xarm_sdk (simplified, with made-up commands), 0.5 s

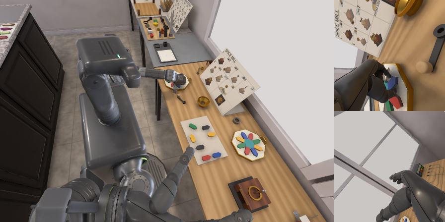R 142 -296 1437, 97 26 3, 26 -97 -2, 96, tips 15 -12 123, 21 106 124, 4 106 125, -13 107 122, -28 104 102. L 503 434 852, 7 48 -87, -99 15 0, 17, tips 15 -25 124, 15 -69 125, 7 -44 66, -10 -41 57, -22 -42 52. Base. Camera 41 -303 1695, 27 51 -82, 92 -38 6
right.set_servo_cartesian([141.5, -295.7, 1436.8, -38.3, -88.0, -126.7])
right.set_gripper_position(850)
right.move_thumb(14.9, -12.0, 123.1)
right.move_index(21.1, 105.6, 124.2)
right.move_middle(3.9, 106.3, 125.3)
right.move_ring(-12.5, 106.7, 121.6)
right.move_little(-28.2, 104.4, 102.2)
left.set_servo_cartesian([502.7, 433.6, 852.4, -180.0, 29.1, -98.4])
left.set_gripper_position(148)
left.move_thumb(15.2, -25.0, 123.6)
left.move_index(15.5, -69.2, 125.0)
left.move_middle(6.6, -44.3, 65.9)
left.move_ring(-10.3, -41.2, 57.5)
left.move_little(-22.0, -41.7, 52.2)
base.move(0.0, 0.0, 0.0)

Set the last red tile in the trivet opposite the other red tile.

right.set_servo_cartesian([141.6, -295.6, 1436.7, -38.5, -88.0, -126.6])
left.set_servo_cartesian([497.1, 402.9, 893.4, -179.8, 29.0, -103.1])
left.set_gripper_position(175)
left.move_thumb(15.2, -22.5, 124.6)
left.move_index(15.5, -70.1, 124.9)
left.move_middle(6.6, -43.3, 72.8)
left.move_ring(-10.2, -41.6, 64.7)
left.move_little(-20.9, -39.1, 58.3)
base.move(0.1, 0.1, 0.0)
